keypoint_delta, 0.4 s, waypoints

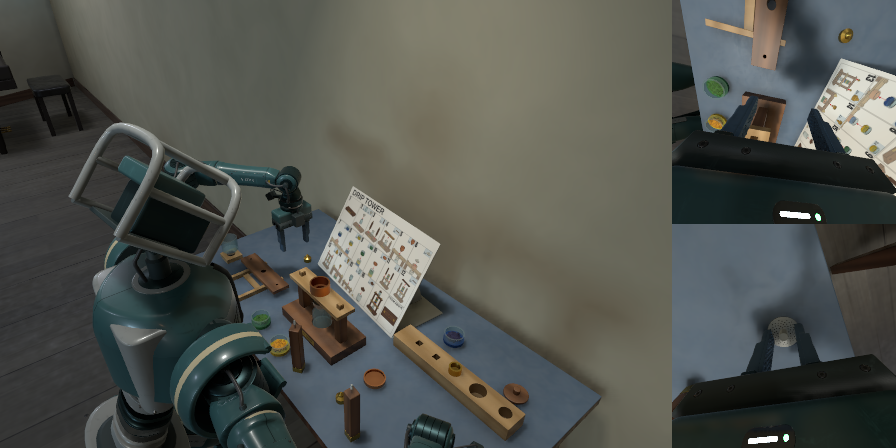R 160 906 467, 8 100 4, 37 0 -93, 30. L -144 736 1125, 0 100 0, 80 0 60, 71. Base. Camera 924, -1 51 86, 100 3 0

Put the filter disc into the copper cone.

R501500501509500471487500526 B500500500
